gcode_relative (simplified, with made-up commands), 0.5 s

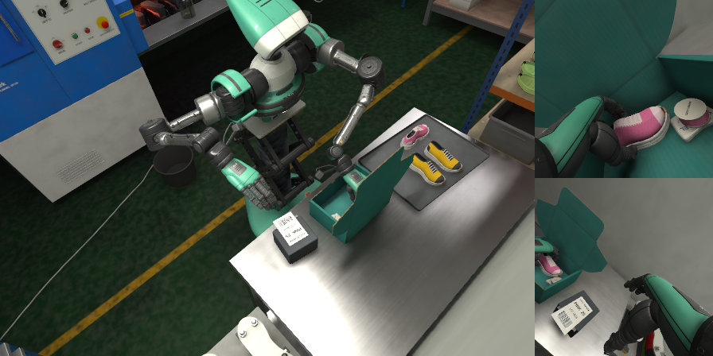R 421 -420 1203, 25 4 -97, 95 18 25, 96, tips 15 -12 123, 21 106 124, 4 106 125, -13 107 122, -28 104 102. L 576 -85 942, 35 -2 -94, -94 5 -35, 50, tips 15 -14 124, 24 -79 125, 7 -79 125, -10 -40 58, -22 -41 52. Base. Camera 941 -730 2065, -50 34 -79, 66 74 -10

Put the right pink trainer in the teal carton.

T2 G91 G1 X0.0 Y0.0 Z0.0 A0.0 B0.0 C0.0 S54.5
T2 M100 (thumb) -0.1 -3.8 0.7
T2 M100 (index) 0.0 1.0 0.3
T2 M100 (ring) 0.1 -0.2 2.4
T2 M100 (little) 0.0 1.4 4.7
